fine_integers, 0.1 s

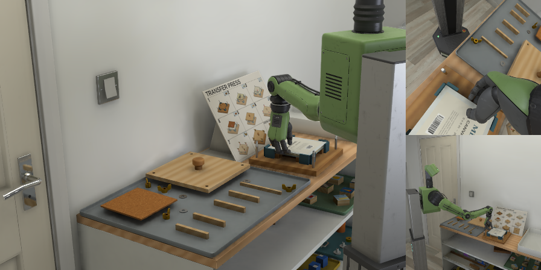R 636 -205 74, 31 -52 -80, -40 69 -60, 19, tips 15 30 124, 23 63 125, 6 64 125, -10 40 66. Base. Camera -983 926 766, 85 -42 -31, -45 -89 -2
63587,-20456,7374,-7441,27298,-9109,1857,1473,3012,12376,2338,6339,12518,623,6398,12486,-1001,4026,6583,0,0,0

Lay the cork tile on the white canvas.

63730,-20663,7509,-7438,27296,-9066,1810,1474,2993,12379,2333,6323,12514,621,6394,12481,-999,4011,6531,1,0,-2
